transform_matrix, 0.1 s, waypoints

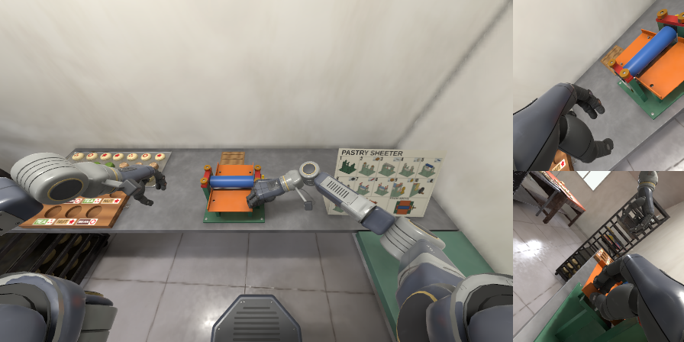R 451 12 960, 0 50 -86, -27 83 48, 0, tips 17 46 122, 23 59 124, 6 54 126, -10 43 56, -22 42 51. L 401 305 1102, 0 0 -100, -98 18 0, 40, tips 15 -19 125, 24 -75 126, 6 -75 125, -10 -40 66, -21 -39 60. Base. Head 0 48. Camera 112 1 1530, 67 0 -75, 0 -100 0
right matrix: -0.963 -0.270 0.001 0.451 -0.232 0.833 0.503 0.012 -0.137 0.484 -0.864 0.960; gripper: 0.000; thumb: 0.017 0.046 0.122; index: 0.023 0.059 0.124; middle: 0.006 0.054 0.126; ring: -0.010 0.043 0.056; little: -0.022 0.042 0.051
left matrix: -0.177 -0.984 0.001 0.401 -0.984 0.177 -0.001 0.305 0.001 -0.002 -1.000 1.102; gripper: 0.040; thumb: 0.015 -0.019 0.125; index: 0.024 -0.075 0.126; middle: 0.006 -0.075 0.125; ring: -0.010 -0.040 0.066; little: -0.021 -0.039 0.060
base: 0.000 0.000 0.000
head: 0.002 0.839

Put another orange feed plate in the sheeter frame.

right matrix: -0.960 -0.280 0.004 0.451 -0.240 0.832 0.500 0.013 -0.144 0.479 -0.866 0.952; thumb: 0.020 0.086 0.093; index: 0.019 0.031 0.108; middle: 0.003 0.024 0.102; ring: -0.010 0.043 0.055
left matrix: -0.179 -0.984 0.002 0.401 -0.984 0.179 -0.001 0.305 0.000 -0.002 -1.000 1.102; middle: 0.006 -0.076 0.125; ring: -0.010 -0.040 0.065; little: -0.021 -0.039 0.059
head: 0.007 0.838
